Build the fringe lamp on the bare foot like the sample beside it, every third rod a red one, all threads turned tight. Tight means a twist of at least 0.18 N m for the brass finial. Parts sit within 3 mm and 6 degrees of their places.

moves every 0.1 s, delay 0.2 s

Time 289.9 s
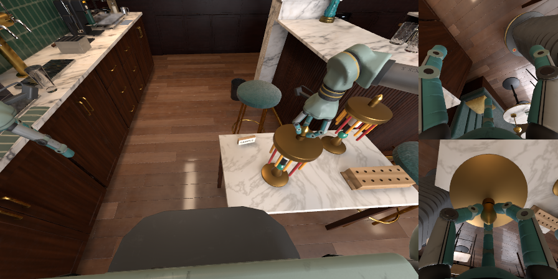C549 R587603350500600500599500485021t500482646i516509646m484509646e628539292 L396575302500600500600500507142t500582647i571459647m429459647e358534246

R500500500500562500500
R500500499500562500500
R500500499500562500500
R500500500500561500500
R500500500500561500500
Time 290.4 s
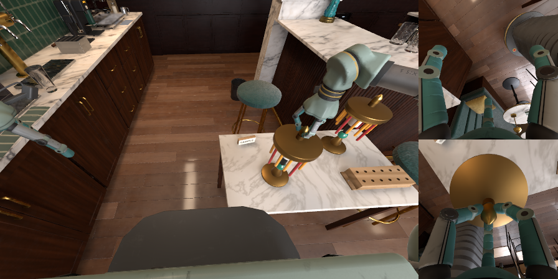C549 R587603350500600500557500418021t500482646i517509646m484509646e628542293 L396574302500600500600500507142t500582647i571459647m429459647e358534246

R500500500500561500500
R500500499500562500500
R500500499500562500500
R501500499500562500500
R501500499500561500500
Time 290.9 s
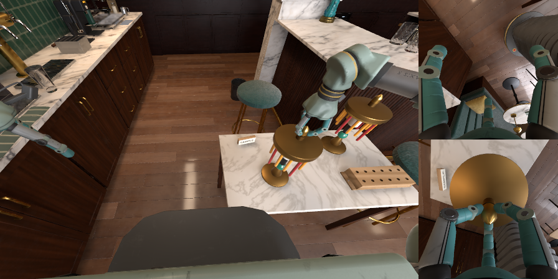C549 R587603350500600500479500402021t500482645i517509646m485510646e628545293 L396574302500600500600500507142t500582647i571459647m429459647e358534246

R501500499500561500500
R500500499500561500500
R500500499500562500500
R500500499500562500500
R501500499500562500500
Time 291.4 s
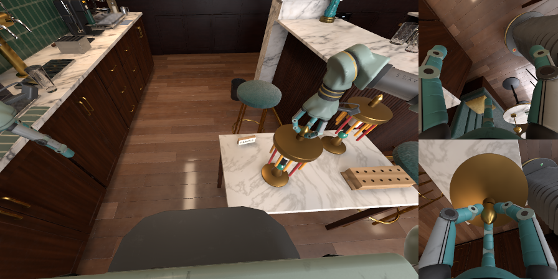C549 R587603350500600500414500448021t500482645i517509646m485509646e629548293 L396575302500600500600500507142t500582647i571459647m429459647e358534246

R500500499500561500500
R500500499500561500500
R500499499500561500500
R500500499500562500500
R500500498500562500500
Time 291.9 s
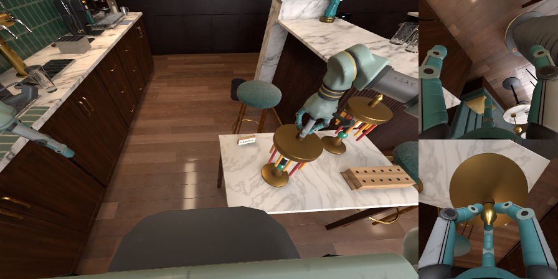C549 R587603350500600500404500527021t500482646i517509646m484509646e629551293 L396574302500600500600500507142t500582647i571459647m429459647e358534246

R500500498500562500500
R500500498500561500500
R500500499500551500500
R500500499500534500500
hold
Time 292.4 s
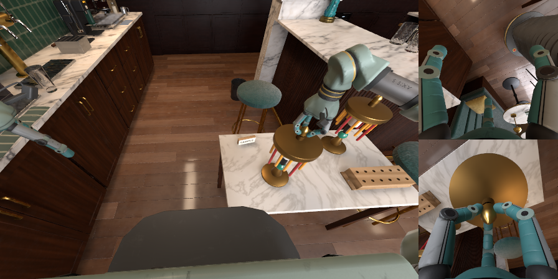C549 R588604350500600500454500589021t500482646i517509646m484509646e628555293 L396574302500600500600500507142t500582647i571459647m429459647e358534246

Rt501512495i483491491
hold
hold
hold
R500499499500500500500t501506497i491495496m507496497
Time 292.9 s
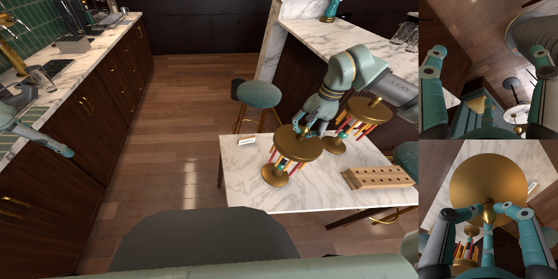C549 R588604350500600500475500597021t500482646i517509646m484509646e628556293 L396574302500600500600500507142t500582647i571459647m429459647e358534246

Rt500500499i499500500m501500500
Rt500499500i501501500m499501500
Rt500498500i502501500m498501500
Rt500497500i503502500m497502500
Rt500497500
Rm498501500
Rt500498500i502501500m498501500
R500498499500495500500
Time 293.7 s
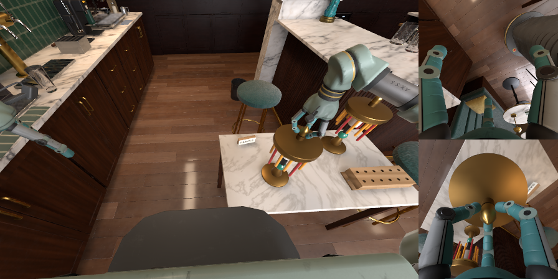C549 R588604350500600500475500597031t500476646i521511646m480511646e628556293 L396574302500600500600500507142t500582647i571459647m429459647e358534246

R500497499500488500500i501501500m498501500
R500497499500473500500t500499501
R499497499500454500500m499501501
R500498499500438500500
R500498499501428500500
R500499499500424501500
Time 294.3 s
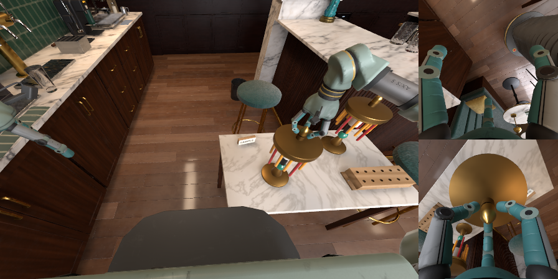C549 R587603350500600499447501585035t500475647i522512646m478513646e628554293 L396574302500600500600500507142t500582647i571459647m429459647e358534246

R500498499500422501500
R500499499500422500500
R501499498500422500500
R501499499501423500500
R500499498500423500500
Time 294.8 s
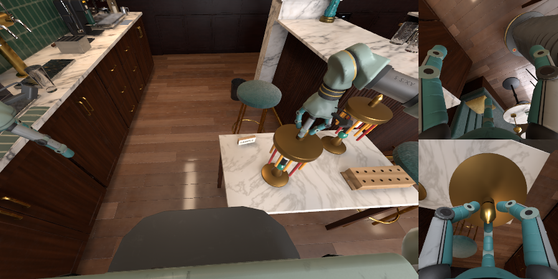C549 R587603350500600500400500500035t500475647i522512646m478513647e628550293 L396574302500600500600500507142t500582647i571459647m429459647e358534246

R500498499500422500500
R500498498500422500500
R500498499500422500500
R500499499500422501500
R500499499500422500500
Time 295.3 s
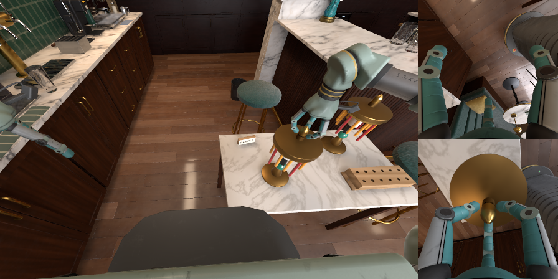C549 R587603350500600500449500414035t500475647i522512646m478513647e629546293 L396574302500600500600500507142t500582647i571459647m429459647e358534246

R500499499500422500500
R500499499500422500500
R500499499500423501500
R500499499500423501500
R501499499500423501500e498490501
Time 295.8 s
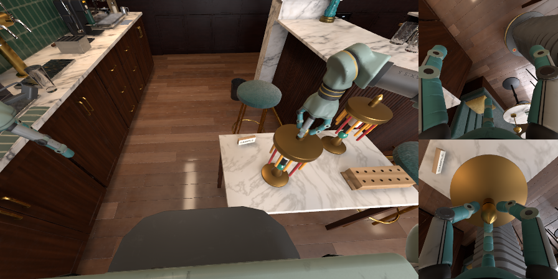C549 R587603350500600500548499412035t500475647i522512646m478513647e628543293 L396574302500600500600500507142t500582647i571459647m429459647e358534246

R501498498500422500500
R501498499501422500500
R500498498501422500500
R500499499500422500500
R500499499500422500500
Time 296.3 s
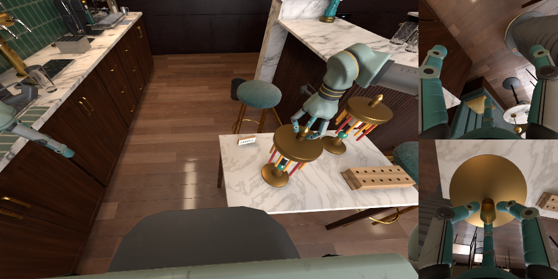C549 R587603350500600500600500496035t500475647i522512646m478513647e628539292 L396574302500600500600500507142t500582647i571459647m429459647e358534246

R500499499500422500500
R500499499500422500500t500506500i496498500m505497500
R500499499500422500500
R500498499500435500500t500506500i496498500m505497500
R501498499500457500500t500501500i496498500m505497500
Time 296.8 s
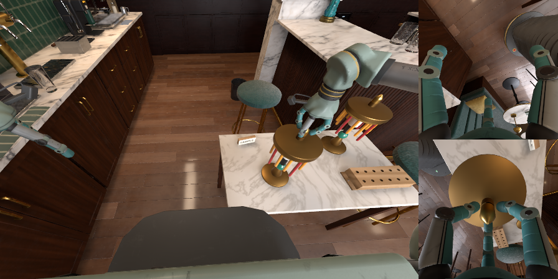C549 R587603350500600500555500584030t500478647i520512647m480512647e628537292 L396575302500600500600500507142t500582647i571459647m429459647e358534246

Ri496498500m501500499
R501499499500492500500i498499500m500500499
Rt500510496i492495496m510494495
Rt500516493i485490491m518490491
Rt500514494i486491492m516491492
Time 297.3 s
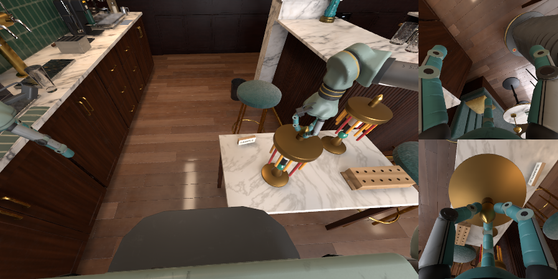C549 R587603350500600500510500600025t500479647i517510647m482510647e628536292 L396575302500600500600500507142t500582647i571459647m429459647e358534246

R500499498500512500500t500515493i484490491m517490491
R500499499500534500500t500516493
R501499498500556500500i483489490m517489490
R501498499500570500500m517487490e500504501
R501498498500576500500t500516492i482489489m517487489
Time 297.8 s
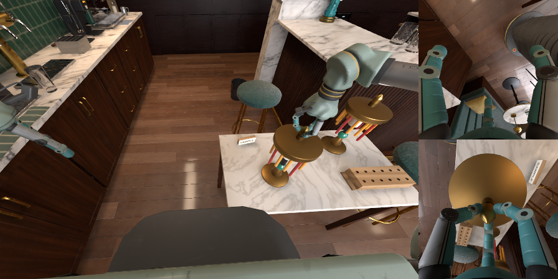C549 R587603350500600500526500596021t500481647i516509646m485510646e628537292 L396574302500600500600500507142t500582647i571459647m429459647e358534246

R500498498500578500500m517486489
R500498498500578500500t500518491i480489488m518486488
R500498498500578500500t500520490i478487486m520484486
R500498498500578500500i477487485m521484485
R500498498500579500500
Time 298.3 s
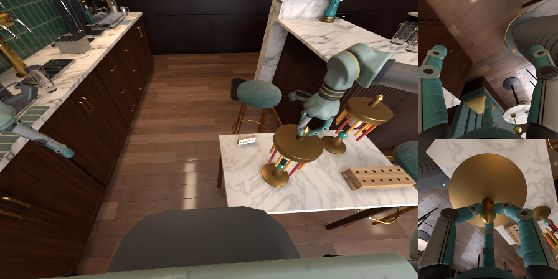C549 R588603350500600499595500530021t500481647i516509646m486510646e628539292 L396574302500600500600500507142t500582647i571459647m429459647e358534246

R500498498500579499500m521483485
R500498498500579499500
R500498498500578499500
R500498498500578500500
R500498498500578500500e500506501
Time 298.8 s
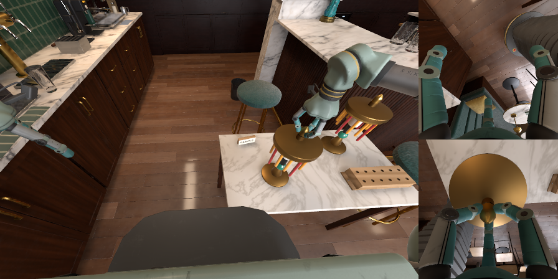C549 R588603349500600499574500433020t500481647i516509646m486510646e629542292 L396574302500600500600500507142t500582647i571459647m429459647e358534246

R500498498500579500500
R499498499500579499500i478486486m520483486
R499498499500579499500
R499498499500578499500
R500498499500578500500
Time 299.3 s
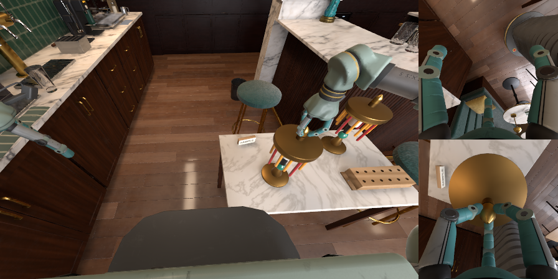C549 R587603349500600500479500402020t500481647i516509646m485509646e629546292 L396575302500600500600500507142t500582647i571459647m429459647e358534246

R500498499500578500500
R500498499500579500500
R500498499500579500500m520482486
R500498499500579500500
R500498499500578500500
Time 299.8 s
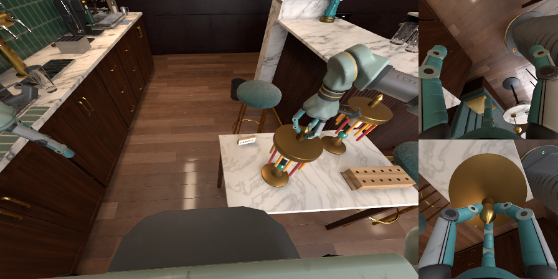C549 R587603349500600500405500469020t500481647i516509646m485509646e629550292 L396575302500600500600500507142t500582647i571459647m429459647e358534246

R500498499500578500500
R501498499500578500500e497508504
R501498499500578500500
R501497499500566500500
R500497499500544500500
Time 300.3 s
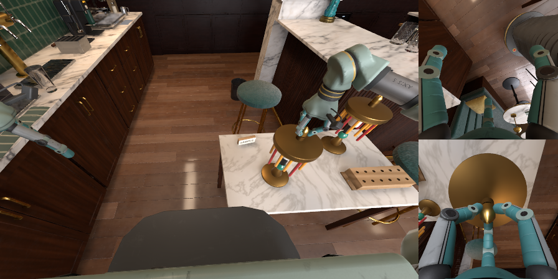C549 R587603350500600500425500566020t500481647i515509646m485509646e628554293 L396575302500600500600500507142t500582647i571459647m429459647e358534246

hold
Rm520481485
R500498498
hold
hold
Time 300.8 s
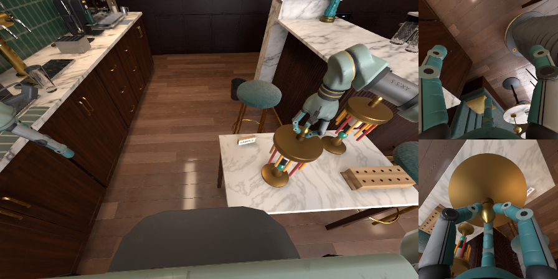C549 R587603350500600500465500594020t500481647i516509646m485509646e628555293 L396575302500600500600500507142t500582647i571459647m429459647e358534246

Rt500511496i489492494m511490494
Rt500499500i500500501m501500500
Rt500499500i501501500m499501500
Rt500498499i502501499m498501499
Rt500497499i503501499m497501499
Rt500495500i504502500m495502500
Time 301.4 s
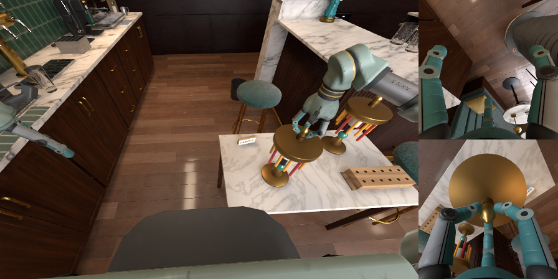C549 R587603350500600500465500594025t500479647i517511647m483511647e628555293 L396575302500600500600500507142t500582647i571459647m429459647e358534246

Rt500497500m495502500
hold
R500499499500496500500m499501500
R501499499500489500500
R501499498500473500500
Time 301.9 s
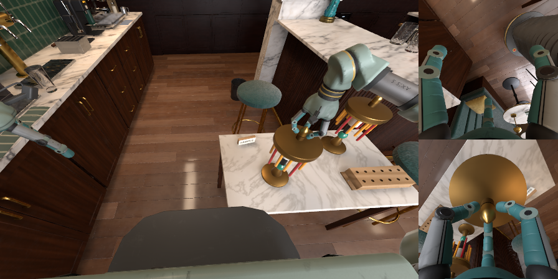C549 R587603350500600500464500593034t500475647i521512646m478513646e628555293 L396575302500600500600500507142t500582647i571459647m429459647e358534246

R501499498500454500500
R500499498500438500500
R500498499500429500500
R500498499500425501500
R500498499500424501500
